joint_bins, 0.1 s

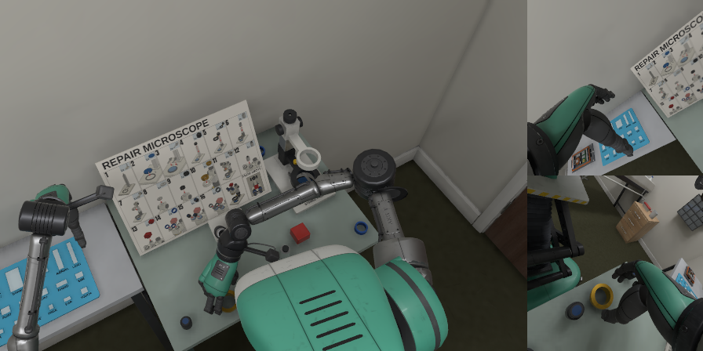R joints 107 28 -103 112 119 -52 -51, 337 61 60, -1 -1 -100, -53 85 0, 67, tips 14 6 125, 24 88 126, 6 88 125, -10 40 66, -22 40 59. L joints 103 61 -51 101 74 -99 33, 540 296 341, 0 0 -100, -100 0 0, 96, tips 15 12 123, 21 -106 124, 4 -106 125, -13 -107 122, -28 -104 102. Torso joints 177. Base. Camera -44 184 1229, 47 -27 -84, -48 -88 2

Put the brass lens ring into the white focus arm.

128 128 128 128 128 128 128 177 128 128 128 128 128 128 128 128 128 128 128 128 128 128 128 128 128 128 128 128 128 128 255 128 128 128 128 128 128 128 128 128 128 128 128 128 128 128 128 128 128 128
